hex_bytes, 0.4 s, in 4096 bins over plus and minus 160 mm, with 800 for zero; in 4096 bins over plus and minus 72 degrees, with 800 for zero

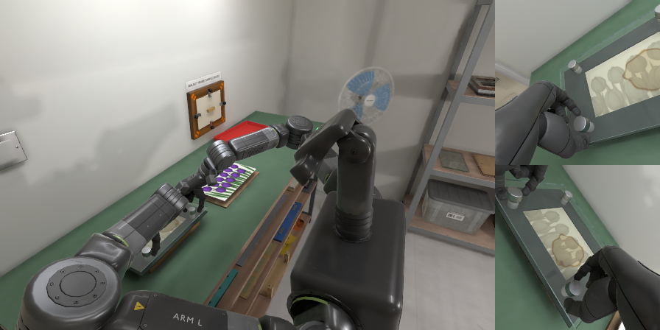R -178 575 699, 1 100 0, -100 1 0, 18, tips 15 24 124, 15 70 126, 7 44 72, -10 42 63, -22 40 58. L -272 574 522, 0 100 -1, 96 0 -27, 18, tips 15 -24 124, 15 -70 125, 7 -43 72, -10 -40 63, -21 -39 58. Base. Camera 652, 1 50 87, 100 -1 0

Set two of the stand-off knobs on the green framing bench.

80A8047F47F8802C26CF58008008008008008008017FD8208007F780D7FF7FE80D7F57FE803801802C23D0C80080080080080080080180280D80180180C7FA80180D800800800
